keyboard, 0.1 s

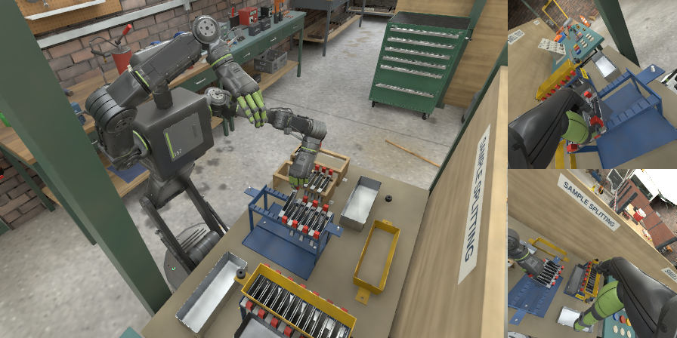R -38 400 680, 0 100 0, 77 0 -64, 96, tips 15 -12 123, 21 106 124, 4 106 125, -13 107 122, -28 104 102. L 127 769 762, 2 100 -2, 55 0 84, 3, tips 16 -34 124, 16 -59 126, 7 -45 63, -10 -43 56, -22 -42 51. Base. Camera 1024, -3 67 75, 100 5 0

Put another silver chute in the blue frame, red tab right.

L> x3
